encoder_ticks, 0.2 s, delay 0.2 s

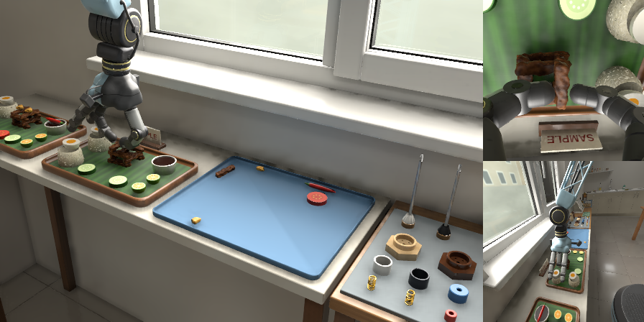R joints 9 51 12 102 -5 28 -82, 732 27 854, 1 12 -99, 9 99 12, 15, tips 0 -21 158, 30 119 162, 0 17 160, -30 119 161. Torso joints 584. Camera -68 -688 1336, 80 39 -45, 45 -89 2
2155,2624,2183,3204,1990,2367,1115,15,0,-21,158,30,119,162,0,17,160,-30,119,161,584

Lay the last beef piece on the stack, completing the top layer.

2200,2613,2182,3191,1985,2368,1095,27,0,-27,158,30,124,157,0,24,160,-30,124,157,584
